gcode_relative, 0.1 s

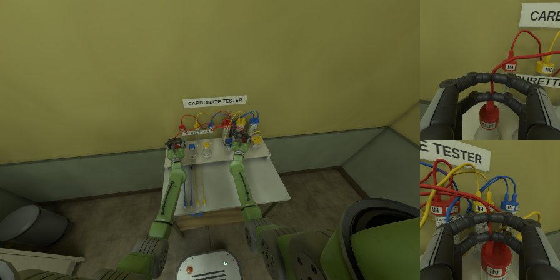R 719 -298 211, 92 -38 6, -38 -92 11, 0, tips 19 -8 131, 18 5 131, -18 7 131, -18 -7 131. L 719 124 210, 99 10 0, 10 -99 1, 0, tips 18 10 132, 18 -5 132, -18 -5 131, -18 9 131. Base. Camera 111 -10 829, 68 -9 -73, -13 -99 0

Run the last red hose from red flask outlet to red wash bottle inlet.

G4 P0
